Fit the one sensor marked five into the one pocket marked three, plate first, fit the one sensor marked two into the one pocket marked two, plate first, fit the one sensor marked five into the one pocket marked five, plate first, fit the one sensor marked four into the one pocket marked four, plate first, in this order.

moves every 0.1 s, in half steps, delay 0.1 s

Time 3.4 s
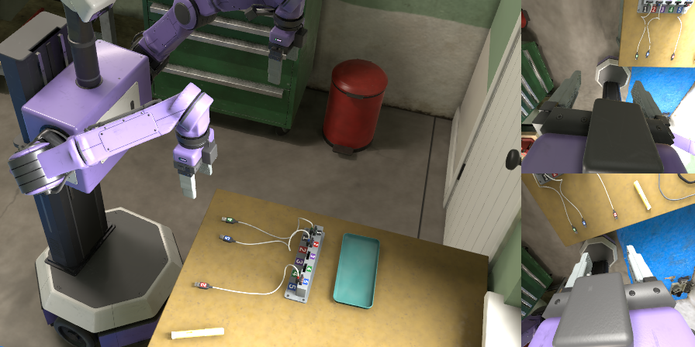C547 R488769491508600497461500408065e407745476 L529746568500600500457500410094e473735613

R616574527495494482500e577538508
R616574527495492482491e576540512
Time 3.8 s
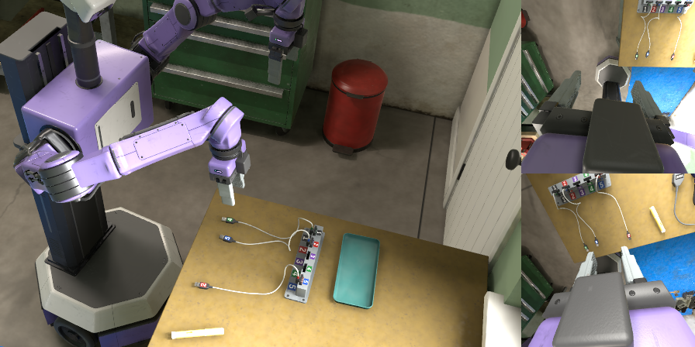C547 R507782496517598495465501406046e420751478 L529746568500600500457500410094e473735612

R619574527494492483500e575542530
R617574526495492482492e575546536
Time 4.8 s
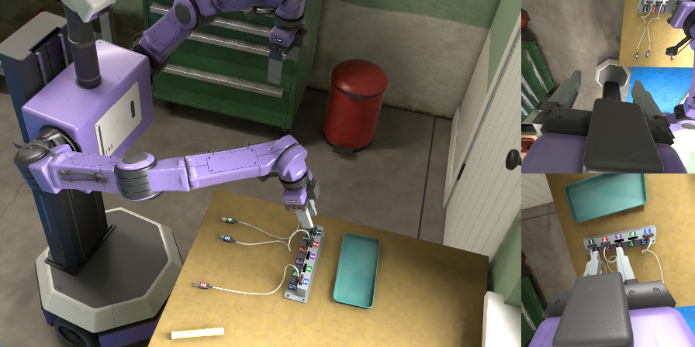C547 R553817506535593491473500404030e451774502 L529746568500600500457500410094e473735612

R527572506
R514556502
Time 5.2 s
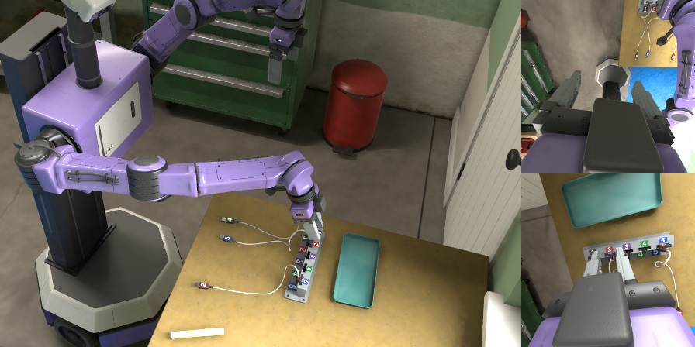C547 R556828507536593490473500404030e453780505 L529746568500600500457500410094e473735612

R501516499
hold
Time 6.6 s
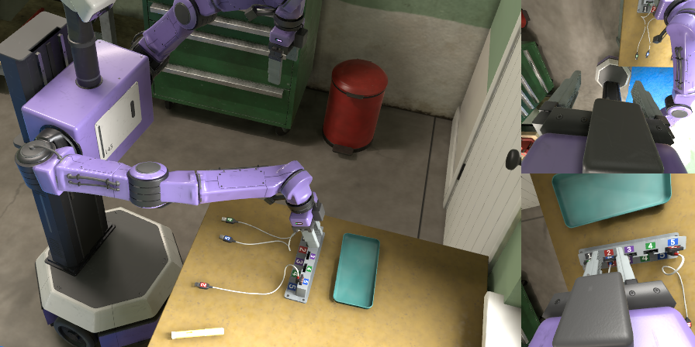C547 R557836507536593490473500404030e453784504 L529746568500600500457500410094e473735612

R499506499
hold
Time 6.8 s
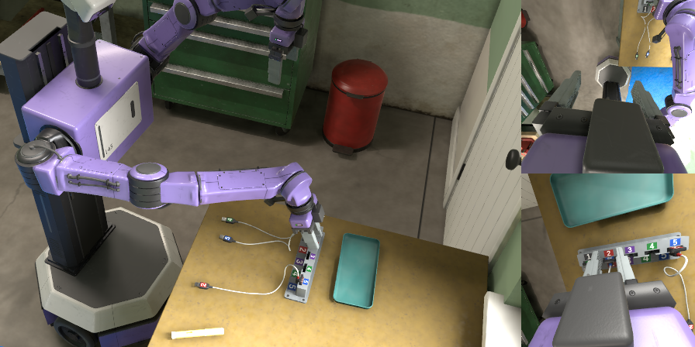C547 R557837507536593490473500404030e453784504 L529746568500600500457500410094e473735612

hold
hold
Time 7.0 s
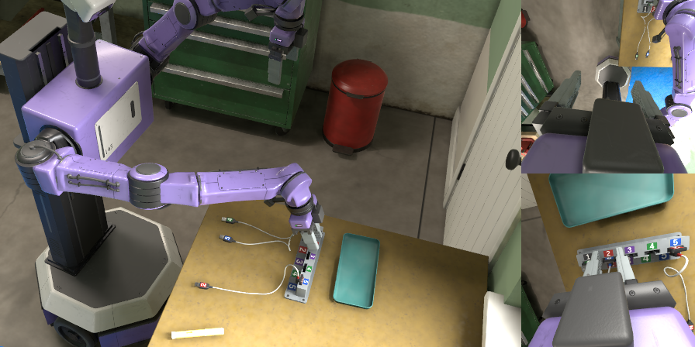C547 R557837507536593490473500404030e453784503 L529746568500600500457500410094e473735612

R501500501500500500470
hold
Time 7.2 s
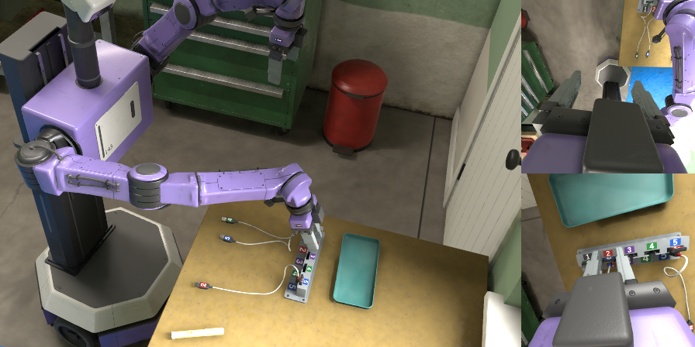C547 R557837507536593490473500404029e453784503 L529746568500600500457500410094e473735612

hold
R500500500
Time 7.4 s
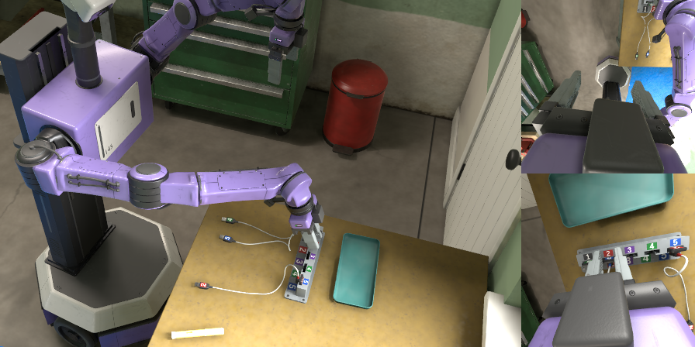C547 R557837507536593490473500404025e453784504 L529746568500600500457500410094e473735612

hold
hold
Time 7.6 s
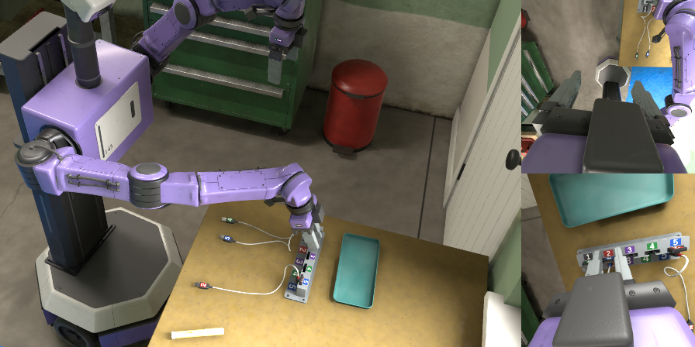C547 R557837507536593490473500404025e453784504 L529746568500600500457500410094e473735612

hold
R500496500
R500492500
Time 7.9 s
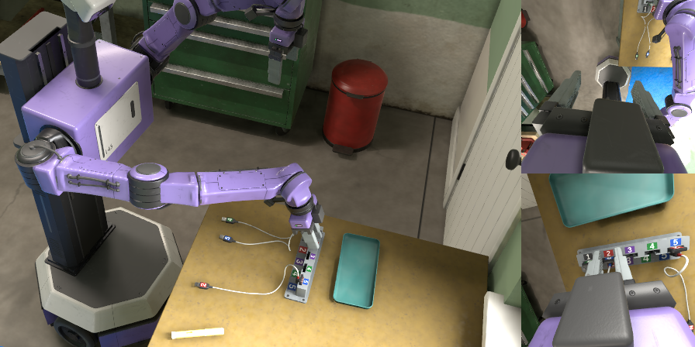C547 R557837507536593490473500404025e453784504 L529746568500600500457500410094e473735612

R500482500
R500474500
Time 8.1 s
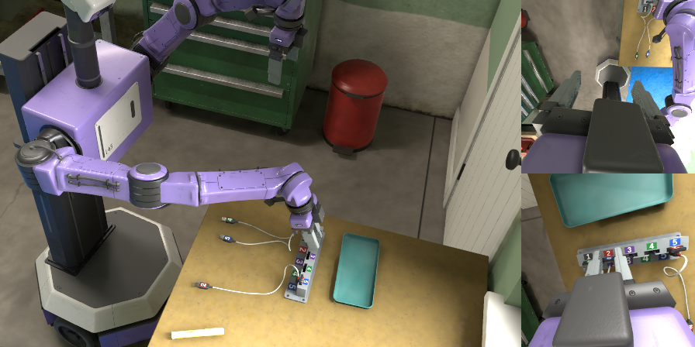C547 R557836507536593490473500404025e453784504 L529746568500600500457500410094e473735612

R500464500
R499458499
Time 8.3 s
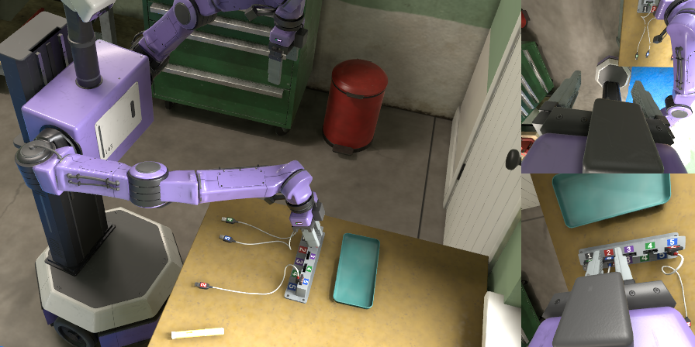C547 R557834507536593490473500404025e453783504 L529746568500600500457500410094e473735612

R497454492
R493458480
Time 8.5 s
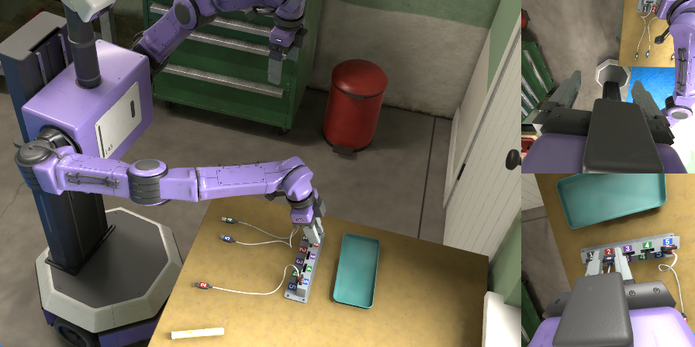C547 R556829507536593490473500404025e453781504 L529746568500600500457500410094e473735612

R490472461
R486488450
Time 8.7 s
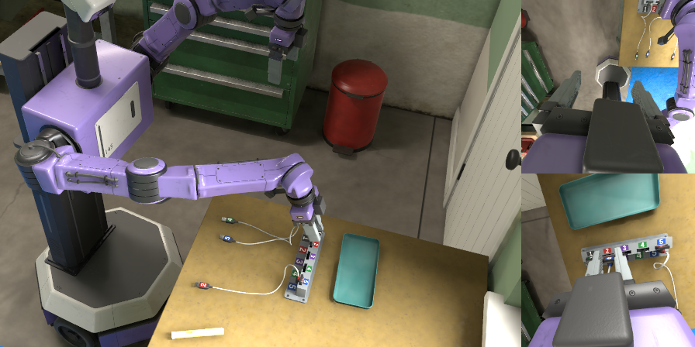C547 R556826504536593490473500404025e452779503 L529746568500600500457500410094e473735612

R486508453
R490518466
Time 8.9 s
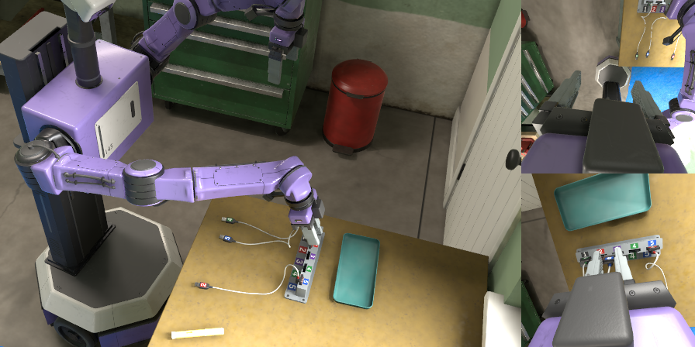C547 R555826499536593490473500404025e451779500 L529746568500600500457500410094e473735612

R494520483
R497514494
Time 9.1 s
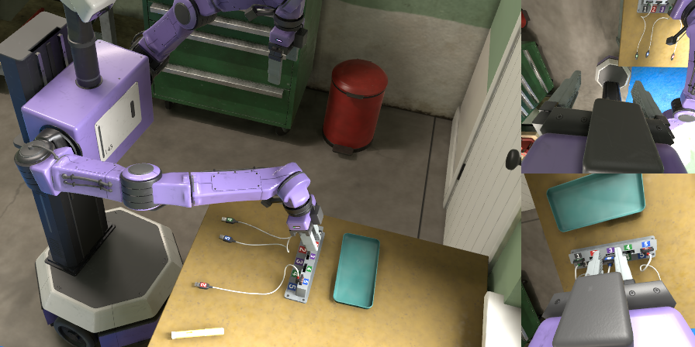C547 R554827498536593490473500404025e451779498 L529746568500600500457500410094e473735612

hold
hold
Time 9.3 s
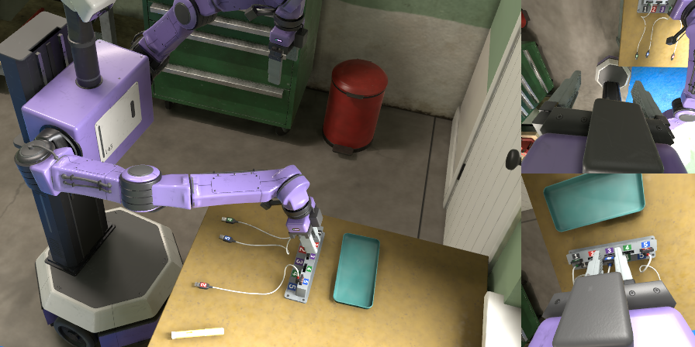C547 R554829497536593490473500404025e450779497 L529746568500600500457500410094e473735612

R500500500
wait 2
R503502500501498501500
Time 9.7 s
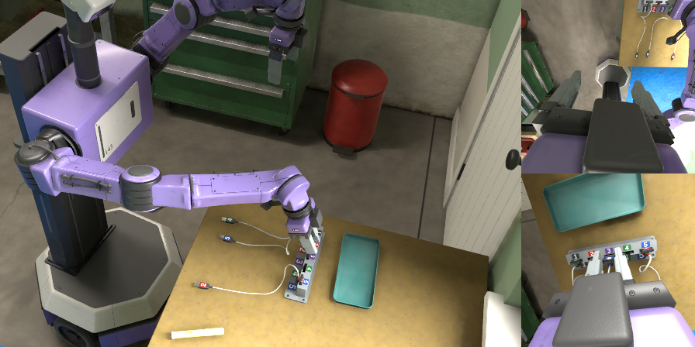C547 R554829497536593490473500404025e450779497 L529746568500600500457500410094e473735612

R503506500503498503500
R503512500
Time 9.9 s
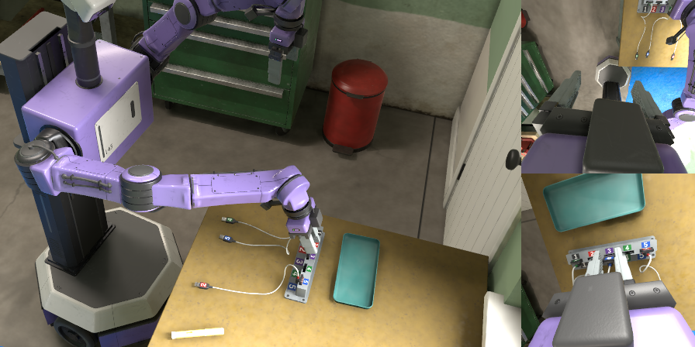C547 R554829497536593490473500404025e450780498 L529746568500600500457500410094e473735612

R501514499
R500518500
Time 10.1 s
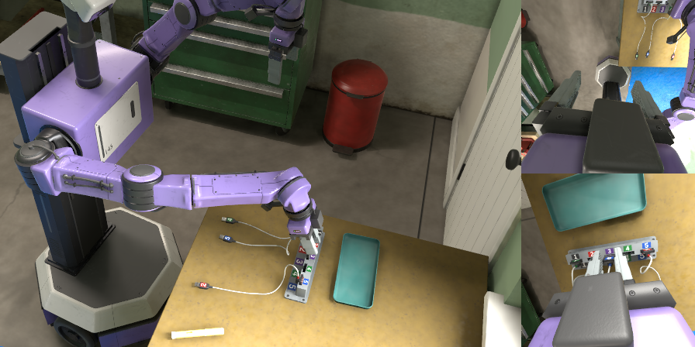C547 R554830497535593491474501403025e451781499 L529746568500600500457500410094e473735612

R500522500
R500526500
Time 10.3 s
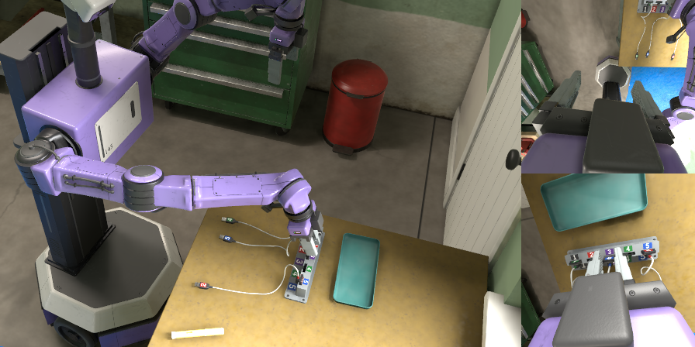C547 R554832497535593492474501403025e451782499 L529746568500600500457500410094e473735612

R500528500
R500524500
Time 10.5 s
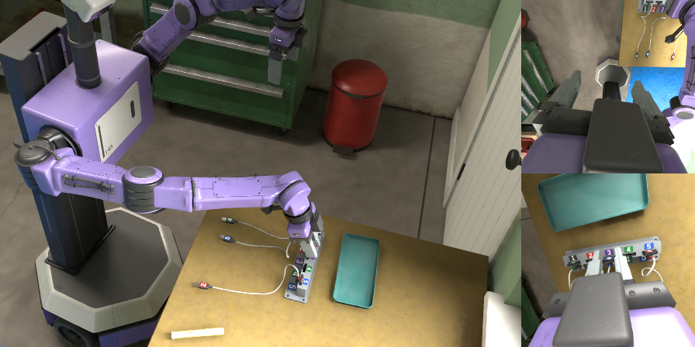C547 R554834497535593491474501403025e451783498 L529746568500600500457500410094e473735612

R500518500
R500512500
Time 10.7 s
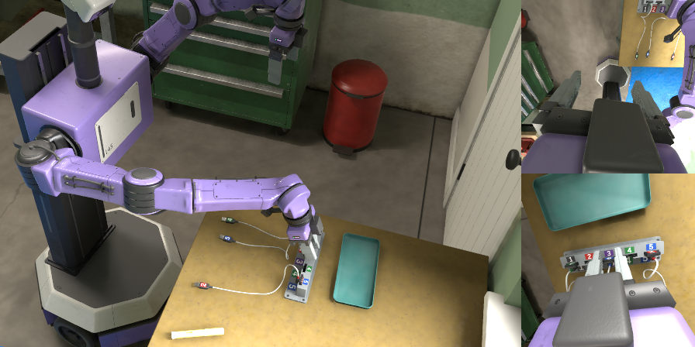C547 R554836497535593491474501403025e451783498 L529746568500600500457500410094e473735612

R500508500
hold
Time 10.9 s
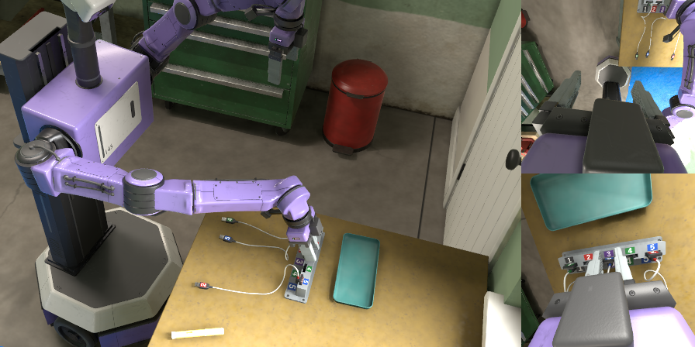C547 R554837497535593491474501403025e451783498 L529746568500600500457500410094e473735612

hold
hold
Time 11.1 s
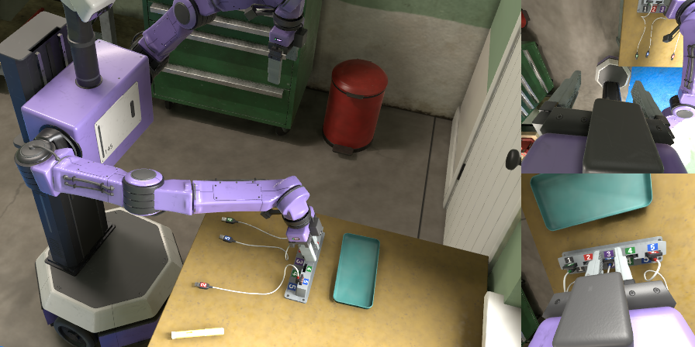C547 R554837497535593491474501403025e451783498 L529746568500600500457500410094e473735612

R500506500501500501510
R500506500501500501505
hold
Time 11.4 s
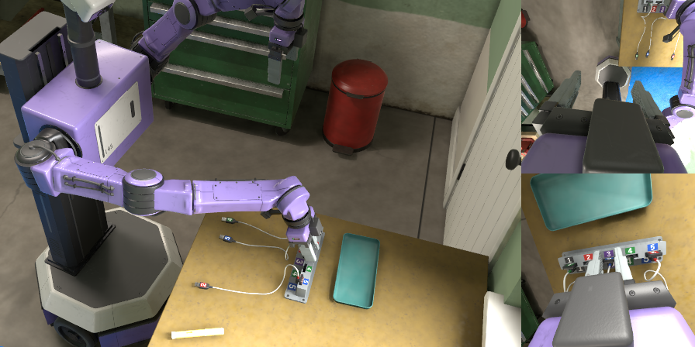C547 R554837497535593492474501403035e451784498 L529746568500600500457500410094e473735612

R500500500500500500500
hold
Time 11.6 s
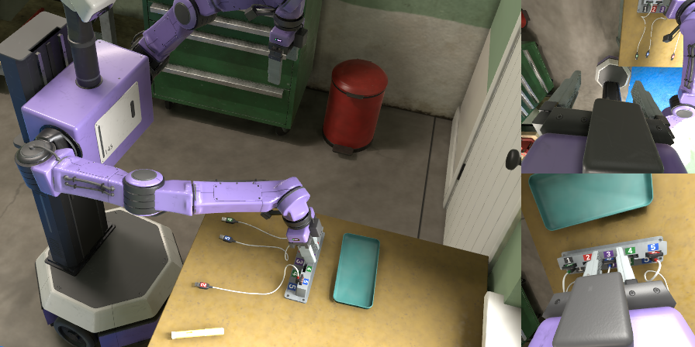C547 R554837497535593492474501403030e451784498 L529746568500600500457500410094e473735612

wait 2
R500496500
R500490500
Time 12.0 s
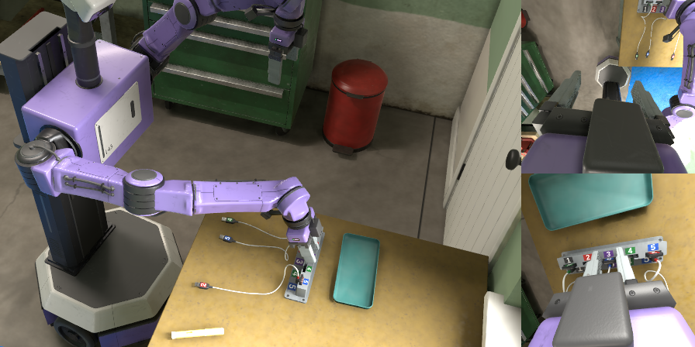C547 R554837497535593492474501403030e451784498 L529746568500600500457500410094e473735612

R500478500e500498500
R500466500
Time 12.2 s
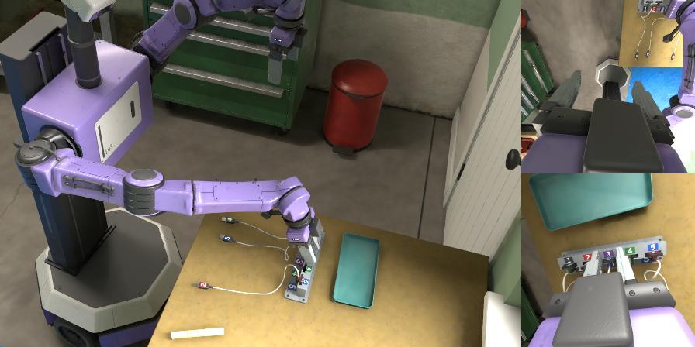C547 R554837497535593492474501403030e451783498 L529746568500600500457500410094e473735612

R498450490
R492442476499500499500
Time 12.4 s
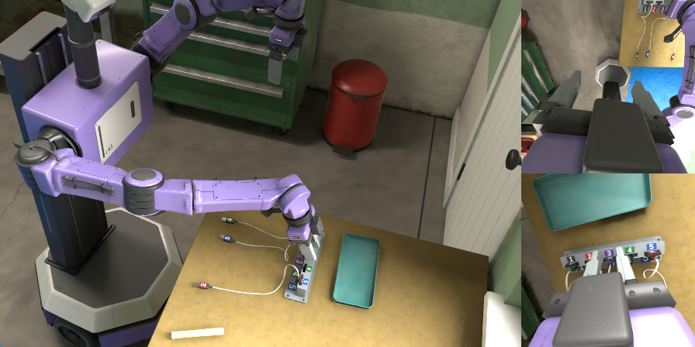C547 R554834497535593492474501403030e451782498 L529746568500600500457500410094e473735612

R485448448
R475468423499500499500
